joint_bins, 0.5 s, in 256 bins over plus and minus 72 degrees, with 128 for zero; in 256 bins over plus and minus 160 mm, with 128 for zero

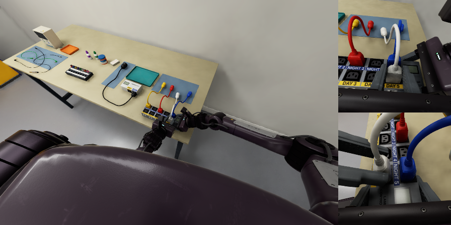R joints 55 29 -97 87 -22 -1 50, 442 89 820, 11 74 -66, 99 -15 0, 75. L joints -14 36 -52 118 42 -29 15, 425 101 877, 86 -15 -49, -16 -99 1, 29. Torso joints 790. Camera 118 20 1485, 49 14 -86, 28 -96 0

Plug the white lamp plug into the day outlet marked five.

128 128 128 127 128 129 128 151 129 126 128 121 125 130 132 1 128
